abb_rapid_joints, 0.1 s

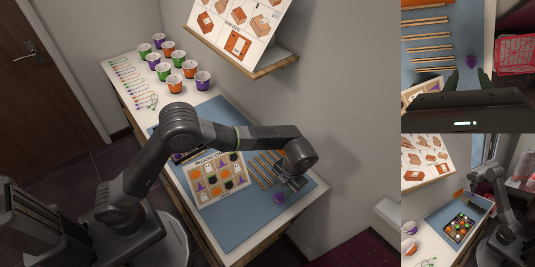R joints 22 47 58 0 76 -22, 609 -288 103, 0 1 -100, 0 -100 -1, 45. Torso joints 373. Base. Camera 184 -447 883, 31 55 -78, 84 -54 -4
MoveAbsJ [21.8,46.6,57.6,0.5,75.9,-21.9], vmax, fine, tool0;
g_MoveTo 45.4;
Set_torso [372.7];
Set_base [0.0,0.0,0.0];

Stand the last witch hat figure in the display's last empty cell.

MoveAbsJ [22.7,47.4,56.9,0.3,75.6,-22.8], vmax, fine, tool0;
